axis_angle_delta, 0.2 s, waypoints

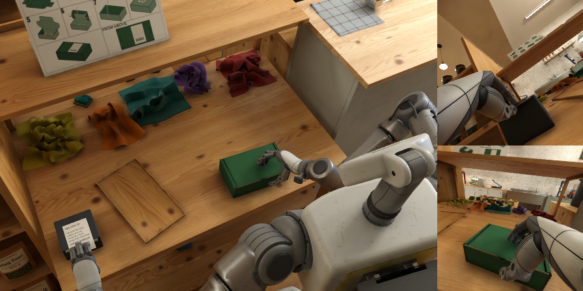R 485 22 85, 13 51 -85, 97 10 20, 63, tips 12 11 134, 25 90 135, 7 91 135, -12 96 132. L 376 661 81, 86 14 -50, -49 -7 -87, 0, tips 17 -44 134, 25 -58 135, 7 -59 135, -11 -56 132. Base. Camera -277 500 1433, 55 -21 -81, -29 -95 5

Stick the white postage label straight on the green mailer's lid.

right position: -0.5 -1.1 2.9; rotation: 0.65 -0.15 -0.74 0.3; gripper: 6.6; thumb: 0.0 -0.2 0.0; index: 0.0 0.2 0.0; middle: 0.0 0.2 0.0; ring: 0.0 0.1 -0.1
left position: -3.1 -0.5 2.3; rotation: -0.28 0.57 -0.77 0.6; gripper: 0.0; thumb: 0.0 -1.1 -0.4; index: -0.2 0.8 -0.3; middle: 0.0 0.3 -0.1; ring: 0.0 0.3 -0.1
base: 0.0 0.0 0.0
